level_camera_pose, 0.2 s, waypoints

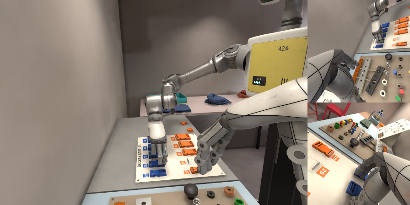R 17 378 597, 0 100 0, 5 0 -100, 55, tips 13 15 134, 26 86 135, 7 86 135, -11 45 69. L 134 159 194, 0 100 0, 74 0 -67, 104, tips 9 10 133, 25 -112 135, 6 -113 135, -11 -113 131. Base. Camera 1224, -1 23 97, 100 4 0
R504595399500600500505500400055t500500500i500500500m500500500r500500500 L533540299500600500574500433104t500500500i500500500m500500500r500500500 B500500500

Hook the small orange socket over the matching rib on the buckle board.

R507590406500600500505500400056r500499501 L534540299
